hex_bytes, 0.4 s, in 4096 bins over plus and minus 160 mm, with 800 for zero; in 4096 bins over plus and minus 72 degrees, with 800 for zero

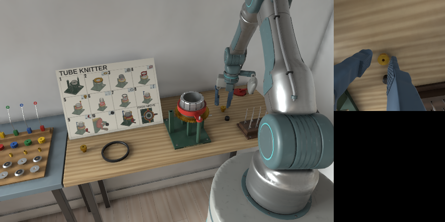R 270 684 963, -1 100 0, 97 1 -26, 36. Base. Camera 727, -2 60 80, 100 3 0

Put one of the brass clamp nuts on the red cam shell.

7FA7F89157F280180E9A0800800800
